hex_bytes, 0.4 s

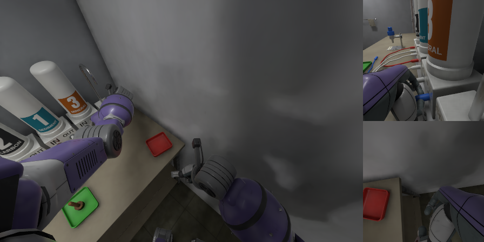R -11 501 155, -76 64 10, 63 71 31, 15, tips 17 26 106, 17 68 107, 7 43 74, -10 40 66. L -418 559 428, -47 85 24, 56 7 83, 0, tips 13 -39 104, 18 -60 108, 7 -45 62, -10 -43 56. Base. Head 14 52. Camera 589, 0 79 62, 100 0 0

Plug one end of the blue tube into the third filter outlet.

800800800800800800D8180080080080080080080080080080080080078F7DB7C9800800800FFF8008008007FD7EB80F800800800800800800800800800800800
